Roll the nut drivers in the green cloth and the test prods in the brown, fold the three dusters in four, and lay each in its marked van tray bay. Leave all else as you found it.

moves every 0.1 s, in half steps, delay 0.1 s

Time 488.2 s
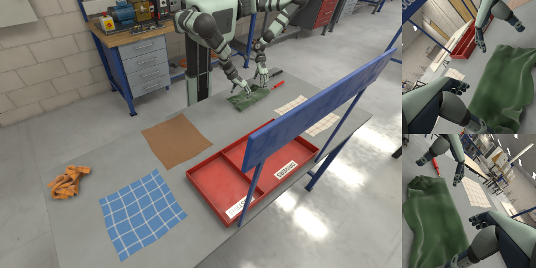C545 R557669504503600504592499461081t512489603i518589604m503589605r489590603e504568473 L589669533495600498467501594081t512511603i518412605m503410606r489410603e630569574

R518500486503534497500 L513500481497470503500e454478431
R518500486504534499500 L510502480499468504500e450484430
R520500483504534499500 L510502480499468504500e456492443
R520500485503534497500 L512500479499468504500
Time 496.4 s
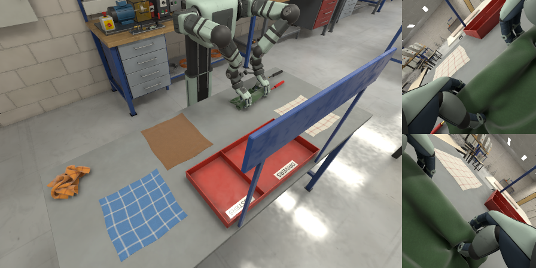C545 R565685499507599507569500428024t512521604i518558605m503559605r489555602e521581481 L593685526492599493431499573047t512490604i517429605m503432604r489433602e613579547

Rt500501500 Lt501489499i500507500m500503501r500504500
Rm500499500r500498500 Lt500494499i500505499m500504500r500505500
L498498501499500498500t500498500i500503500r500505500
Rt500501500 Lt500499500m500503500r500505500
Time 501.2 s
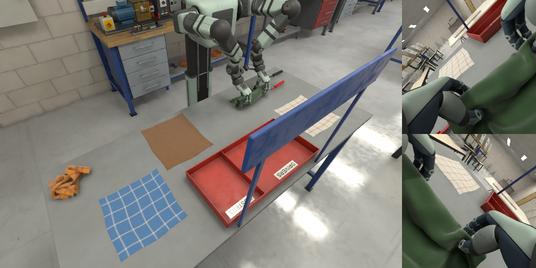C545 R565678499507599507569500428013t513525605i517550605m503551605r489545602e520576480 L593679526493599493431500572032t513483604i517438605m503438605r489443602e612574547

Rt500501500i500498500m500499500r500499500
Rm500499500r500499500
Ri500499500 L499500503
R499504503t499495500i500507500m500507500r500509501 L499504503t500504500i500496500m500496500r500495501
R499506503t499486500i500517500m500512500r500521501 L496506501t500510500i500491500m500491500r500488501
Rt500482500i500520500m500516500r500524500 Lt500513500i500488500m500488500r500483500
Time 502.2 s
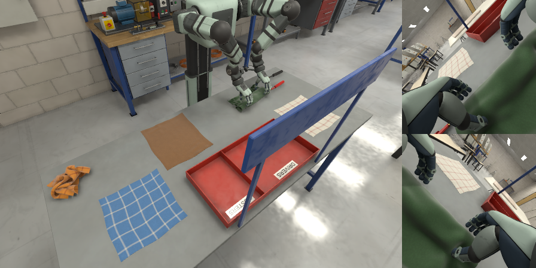C545 R565679499507599507569500428050t513508605i518571606m503571605r490570603e520577481 L593680526493599493431500572058t513496604i517426605m503426605r489425602e612575547

hold
hold
hold
R499504503 L496504501498500501500
R499512503 L496512501
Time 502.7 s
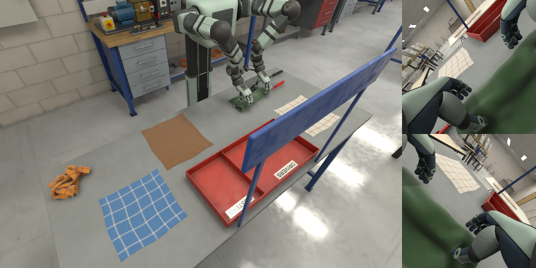C545 R565679499507599507569500428051t513507605i518571606m503571605r489572602e520577480 L593680526493599493431500572058t513496604i517426605m503426605r489425602e612575547

R499514503501502497500 L496516501
R498514501 L496514499
hold
hold
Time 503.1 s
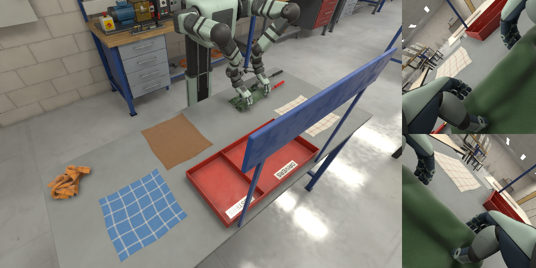C545 R565683499508599508568500427051t513507605i518571606m503571605r489572602e521579480 L593683526492599492431500572058t513497604i517426605m503426605r489425602e613578547

L499500503
Lt500499500e507502508
hold
hold
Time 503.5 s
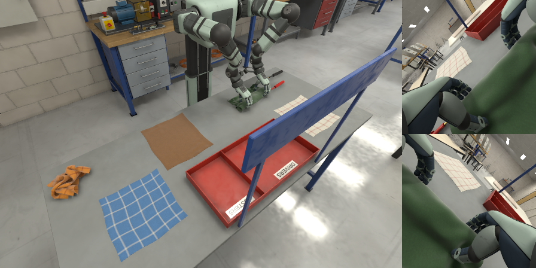C545 R565682499508599508568500427051t513507605i518571606m503571605r489572602e520580480 L593683526492599492431500572058t513497604i517426605m503426605r489425602e613578548

R499500503
R499502503 L498502501
R501504502 L496504501500502500500t500498500
R501506502498498501500 L498506501
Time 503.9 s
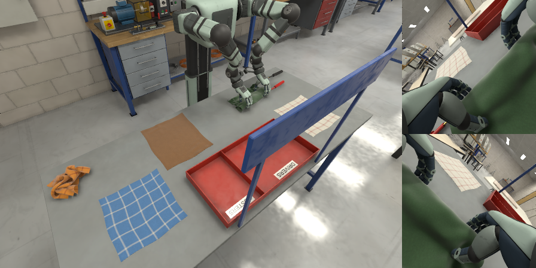C545 R565683499508599508569500427051t513507605i518571606m503571605r489572602e521580480 L593683526492599492431500573059t513497604i517425605m503425605r489425602e614578548

R498506501e499510496 L498506501
R498496501500500500500e499498498 L499498503
hold
L496496501
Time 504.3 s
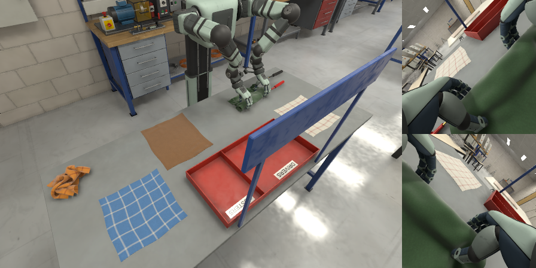C545 R565683499508599507569500428051t513507605i518571606m503571605r489572602e521581480 L593683526492599492432500573058t513496604i517425605m503425605r489425602e614578548

hold
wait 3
Rt500502500i500498500m500497500r500497500 Lt500496500i500503500m500503500r501503500
Rt500504500i500496500m500495500r500495500 Lt500494500i500505500m500505500r501505500
Rt500505500m500495500r500495500
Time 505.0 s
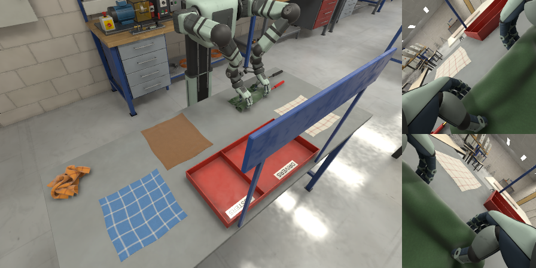C545 R565683499508599507569500428050t513508605i517570606m503570605r489571602e521580481 L593683526492599492431500573056t513495604i517426605m503426605r489426602e614578548

Ri500496500m500495500r500495500 Lt500494500i500505500m500505500r500505500
Rt500504500i500495500m500495500r500495500 Li500505500m500505500r500505500
Rt500504500i500495500m500495500r500495500 Lt500499500m500505500r500505500
Rt500504500i500494500m500495500r500495500 Li500505500m500505500r500505500
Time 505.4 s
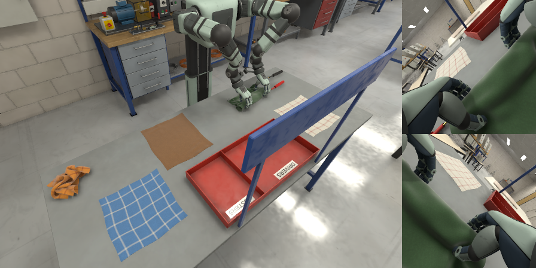C545 R565683499508599507569500428041t513512605i517566606m503564605r489565602e521580481 L593683526492599492432500573052t513494604i517429605m503430605r490431602e614578548

Rt500504500i500494500m500495500r500495500 Lt500499500i500505500m500505500r500505500
Rt500505500i500494500m500495500r500495500 Li500505500m500505500r500505500
Rt500506500i500493500m500494500r500495500 Lt500498500i500505500m500505500r500505500
Rt500506500i500493500m500494500r500495500 Li500505500m500505500r500505500
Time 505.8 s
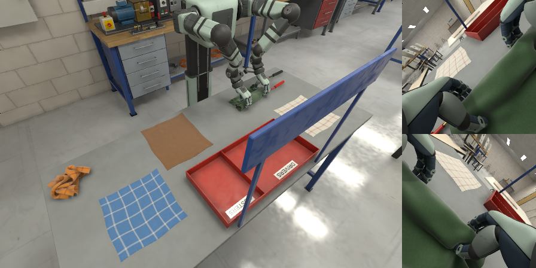C545 R565683499508599507569500428031t513516605i517559606m503559606r489559602e521580481 L593683526492599492432500573051t513497604i517433605m503433605r490435602e614578548

Rt500506499i500492499m500494499r500495500 Li500505500m500506500r500506500
Rt500508499i500491499m500493499r500495500 Lt500497501i500506500
Rt500503499i500491499m500493499r500495500 Lm500506499r500507499
Ri500497499r500495500 Lt500497500i500506499m500507499r500507499
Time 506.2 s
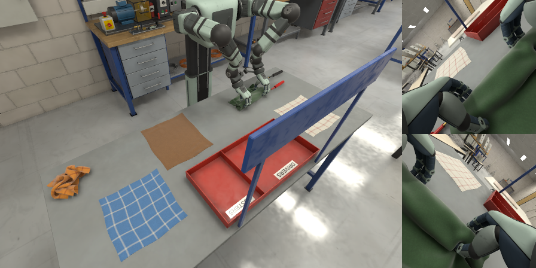C545 R565683499508599507569500428025t513517605i518555606m503555606r489553602e521580481 L593683526492599492432500573051t513500604i517436606m503437606r490438603e614578548

Rm500493499r500495500 Lt500498500i500507499m500506499r500507499
Rm500493499r500495500 Lm500506500
Rt500505499m500493499r500494500 Lm500506500r500506499
Ri500498499m500497498r500497500 Lt499497500i500505500m500506499r500506500
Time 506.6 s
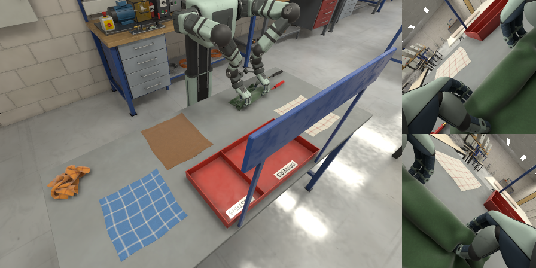C545 R565683499508599507569500428025t512515605i518553606m503550607r489547602e521580481 L593683526492599492432500573050t513503604i517440605m503441606r489443603e614578548

Rt501511499i500495499m500496498 Lt499497501i500505500m500507499r500506500
Rt501515497i500493498m501495497 Li500506500m501502499r500502499
Rt501517497i500492498m501494497 Lt499497501i501507500
Lt499497501i501507500
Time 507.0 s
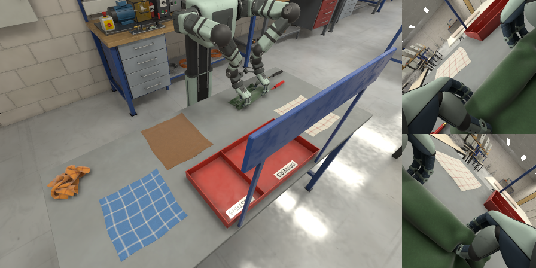C545 R565683499508599507569500428023t512516605i518552605m503551606r489545602e521580481 L593683526492599492432500573051t513506604i517443606m503444606r489446603e614578548

Lt499494501i500504499m500503499r501501500
Rt502513497m500494498r500499500 Lt500488502i499507498m500504499
Ri499494498 Lt500483502i499509497m500505499
Lt500483502r500502499
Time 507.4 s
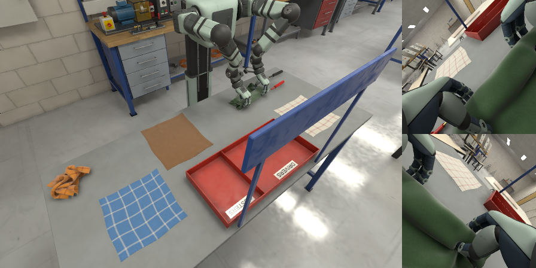C545 R565683499508599507569500428017t512520604i518550605m504549606r489544602e521580481 L593683526492599492431500573051t513507604i518443606m504444605r490446602e614578548

Rt502512497r500499500 Li500509497
Ri500493498 L498502501
hold
Lt499489501i500506498m500503499r500499500
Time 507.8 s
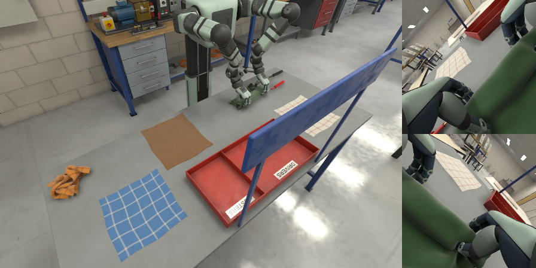C545 R565683499508599507569500428017t512520604i517550605m503549606r489543603e521580481 L593683526492599493431500573049t513506604i518444606m504445605r490448601e614578548

Rt502513498 Li500506499
Rm500493498
Rr500499500
Lt500487502
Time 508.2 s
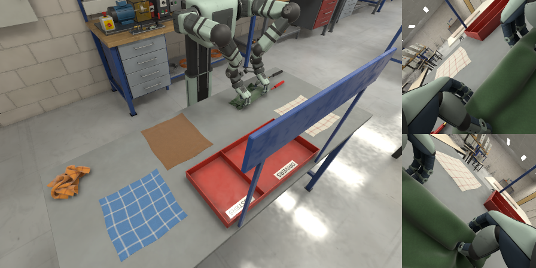C545 R565683499508599507569500428017t512520604i518550605m503549606r489543603e521580481 L593683526492599493431500573049t513506604i518444606m503445605r490447601e614578548

Rt502514497i499492498r500498500 Lt500486502i499508498
Lt500485502m500504499
Rm501493497 Lt500484502i500509498
hold
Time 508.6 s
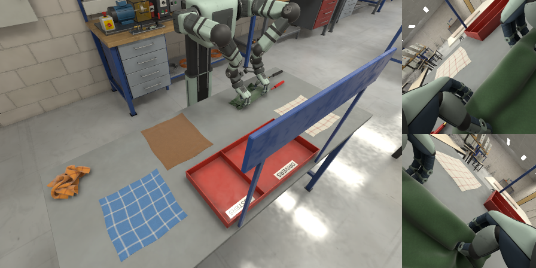C545 R565683499508599507569500428016t512520605i518550606m503549607r489542603e521580480 L593683526492599493431500573049t513506604i517444606m503445605r490447602e614578548

Rm500492497
hold
hold
Rt502515497
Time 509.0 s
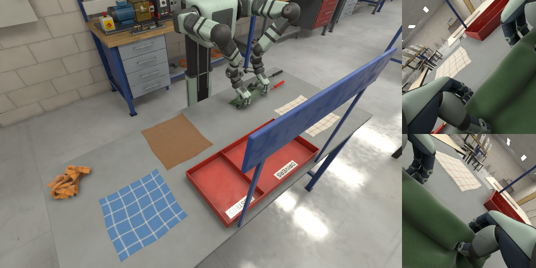C545 R565683499508599507569500428016t512520605i517550606m502548607r489541603e521580480 L593683526492599493431500573049t513506604i518444606m503445605r490447602e614578548

hold
Ri500491497
R500498500r500499499
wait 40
L498498501
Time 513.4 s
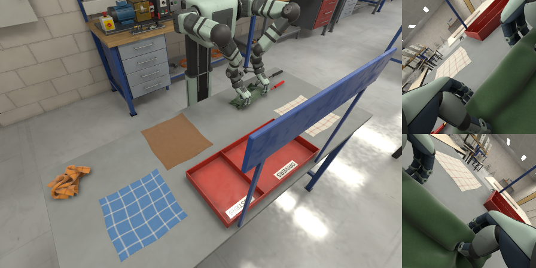C545 R565683499508599507569500428016t512520605i518550606m502548607r489540602e521580480 L593683526492599493431500573049t513506604i518444606m503445605r490447602e614578548

hold
Lt500487502i499507498
L498502501t499489501i499506498m500502499
L498498501500500500500
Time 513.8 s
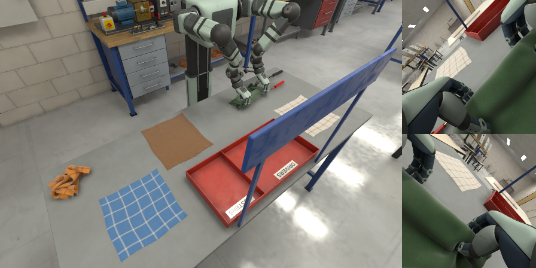C545 R565683499508599507569500428016t512520605i518549606m502548607r489540602e521580480 L593683526492599493431500573048t513506604i518445606m503446605r490447601e614577548

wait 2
Lt500488501m500503499
Lt500487502i500507498
Lt500488501
Lt500490502i500506499
hold
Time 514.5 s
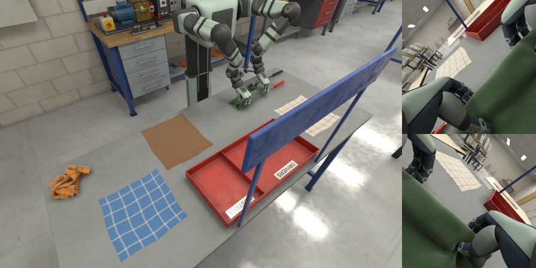C545 R565683499508599507569500428016t512520605i518549606m502548607r489540602e521580481 L593682526492599493431500573047t513505604i518445605m503445605r490447601e614577548

hold
Li500504499m500501500r500498501
Lt499494501i500492501m500489501r500487502
Lt499499501i500477501m500481502r500479502
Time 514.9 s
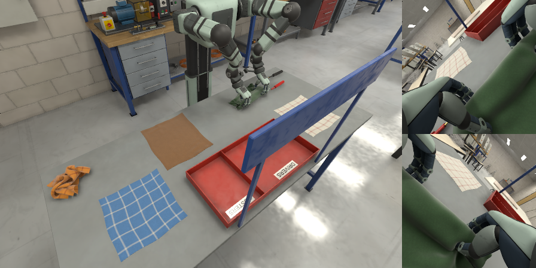C545 R565683499508599507569500428016t512520605i518549606m502548607r489540602e521580481 L593682526492599493431500573048t513505604i518444606m503445605r490446602e614577548

Lt499501500i500473499m500476501r500476500
Rt501516496 Lt500504500i500479498r500483500
Rm501493497 Li500490498m500487498r500487498
hold
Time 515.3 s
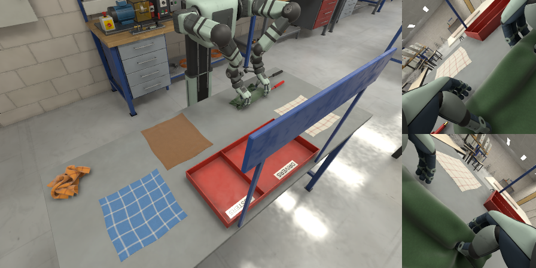C545 R565683499508599507569500428016t512520605i518550606m502547607r489540602e521580481 L593683526492599493431500573075t513506605i518417606m503421607r490420603e614577548

hold
hold
hold
hold
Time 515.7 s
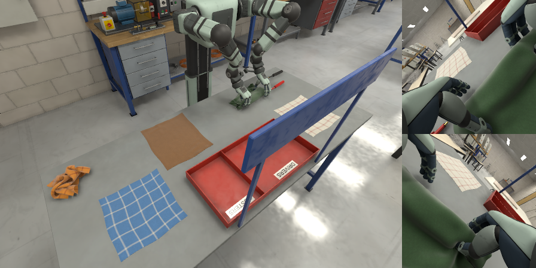C545 R565683499508599507569500428015t512521605i518550606m503547607r489540602e521580481 L593683526492599493431500573079t513507604i518415605m503416605r490415602e614577548

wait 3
L493502504
L490506508
L490506508499500498500
L490504508
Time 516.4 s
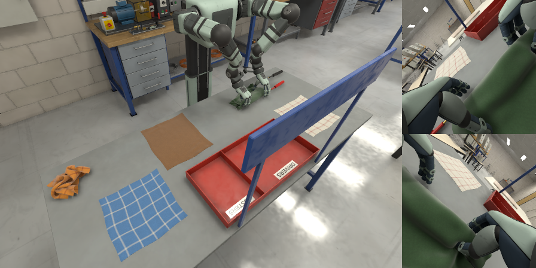C545 R565683499508599507569500428015t512521605i518550606m503547607r489540602e521580481 L592684527492599493431500573079t513507604i518415605m503416605r490415602e613578548

L488502508
L488500508
L494500506
hold
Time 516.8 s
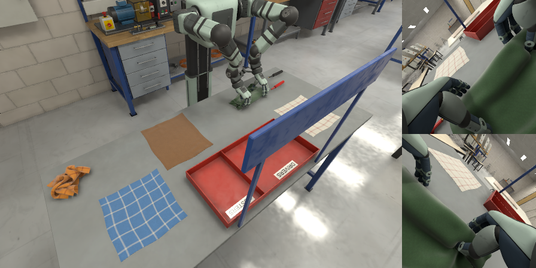C545 R565683499508599507569500428015t512521605i518550606m503547607r489540602e521580481 L590684528493599492431500573079t513507604i518415605m503416605r490415602e612581546

hold
hold
L497500503
L497502503
L496504501502498499500
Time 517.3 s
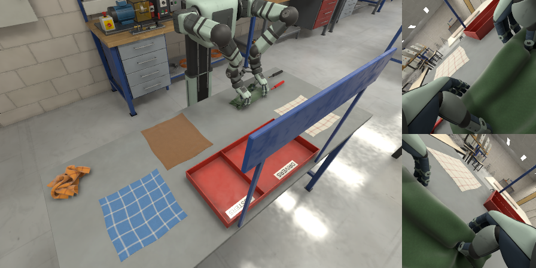C545 R565683499508599507569500428015t512521605i518550606m503547607r489540602e521580481 L590684528493599492431500573079t513507604i518415605m503416605r490415602e612581546

L496504501
L496504501
hold
L496498501
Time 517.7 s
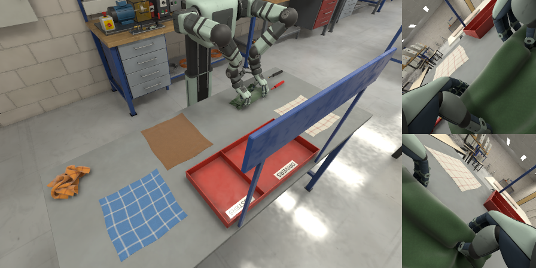C545 R565683499508599507569500428015t512521605i518550606m503547607r489540602e521580481 L590685528493600493431500572078t513507604i518415605m503416605r490415602e611583546

hold
hold
L499498503
hold
hold
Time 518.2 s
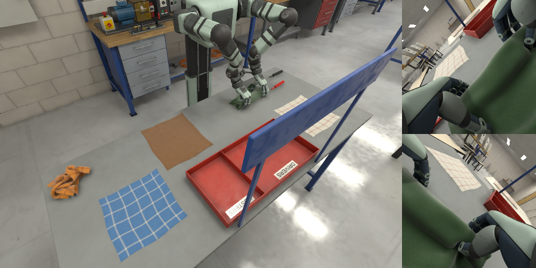C545 R565683499508599507569500428015t511521605i518550606m503547607r489540602e521580481 L590685528493600493431500572079t513507604i518415605m503416605r490415602e611582546

hold
Lt500498500i500501500m500501500r500502500
Lt500495500i500505500m500505500r500505500
Lt500494500i500506500r500506500
Lt500495500i500505500m500505500r500506500
Lt499495500i500505500m500505500r500506500
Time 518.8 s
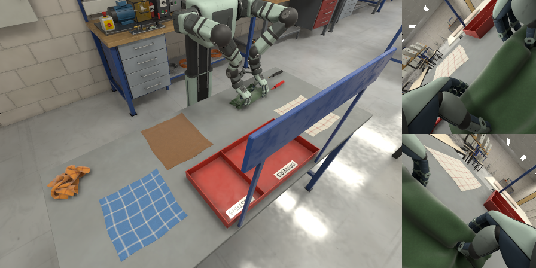C545 R565683499508599507569500428015t511521605i518550606m503547607r489540602e521580481 L590685528493600493431500572070t513502604i518420605m503419605r490419602e611582546

Lt499495500i500505500m500505500r500506500
Lt500495500i500505500m500505500r500506500
Lt500495500i500505500m500505500r500506500
Lt500495500i500505500m500505500r500505500
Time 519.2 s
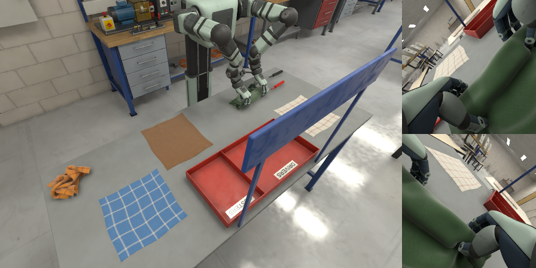C545 R565683499508599507569500428015t511521605i518550606m503547607r489540602e521580481 L591685528493600493431500572058t513496604i518425605m503425605r490427602e611582546

Lt500495500i500506500m500505500r500505500
Lt500495500m500505500r500505500
Lt500495500i500506500m500505500r500505500
Lt500499500m500505500r500505500
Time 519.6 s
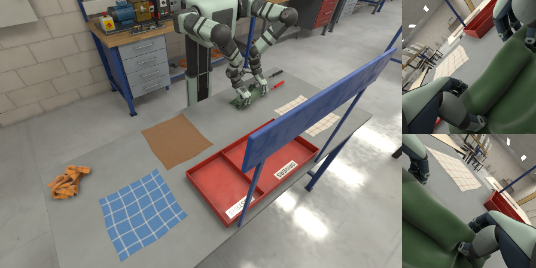C545 R565683499508599507569500428015t511521605i518549606m503547607r489540602e521580481 L591685528493600493431500572053t513495604i518428605m503430605r490432602e611582546

Li500505500m500505500r500505500
Li500505500m500505500r500505500
Lt500499500i500505500m500505500r500505500
Li500505500m500505500r500505500
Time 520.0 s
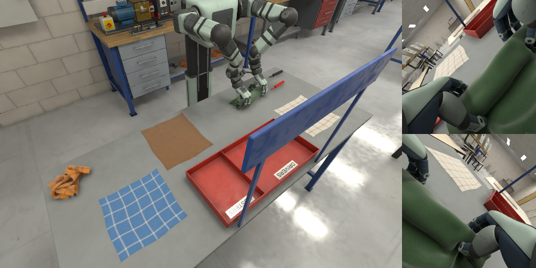C545 R565683499508599507569500428015t511521605i518549606m503547607r489540602e521580480 L591685528493600493431500572049t513496604i518432605m503436605r490438602e611582546

Li500505500m500505500r500505500
Li500505500m500505500r500505500
Li500505500m500505500r500505500
Li500505500m500505500r500505500
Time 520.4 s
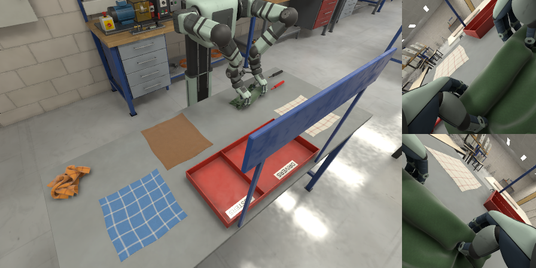C545 R565683499508599507569500428015t511521605i518549605m503548607r489540602e521580480 L591685528493600493431500572046t513497604i518436605m503441605r490444602e611582546

Rt502514497 Li500505500m500505500r500505500
Rt502510498i499494498m501494497 Li500506500m500506500r500505500
Rt502508499i499495499 Li500506500m500506500r500505500
Li500506500m500506500r500505500
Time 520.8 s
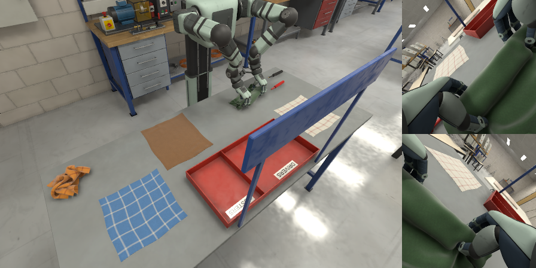C545 R565683499508599507569500428015t511521605i518549605m503548607r489540602e521580480 L591685528493600493431500572042t513497604i518439606m503446606r490448602e611582546

Li500507499m500506499r500505500
Li500508499m500506499r500506500
Rr500499500 Li500503499m500506499r500506500
Lm500506500r500506500
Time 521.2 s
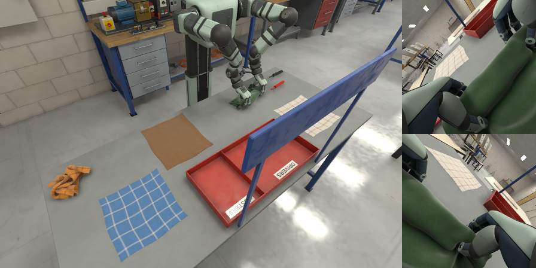C545 R565683499508599507569500428016t511520605i517549606m504548607r489540602e521580480 L591685528493600493431500572037t513498604i518443606m503453605r489455603e611582546

Lm500506500r500506499
Rt502511498i500494498 Lm500506499
Rt502512498 Li500499500m500507499
Rt502513497i500493497m500493497 Lt500492500i500501500m501503498r501496499
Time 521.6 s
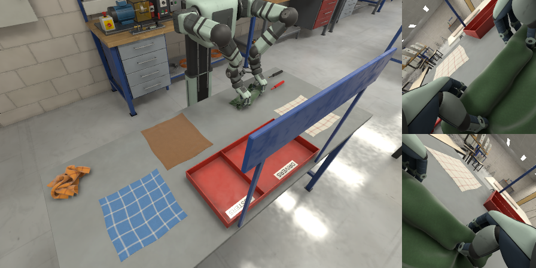C545 R565683499508599507569500428016t511520605i518549606m504547607r489540602e521580480 L591685528493600493431500572035t513498604i518444605m503456606r489460603e611582546

Rt503515497i499492497 Lt500487500i500504499m501503498r501496500
Lt500483499i500507498m501504497r500497500
Lt500483499i500508498m501506497r500501500
Lt500484499m501507498
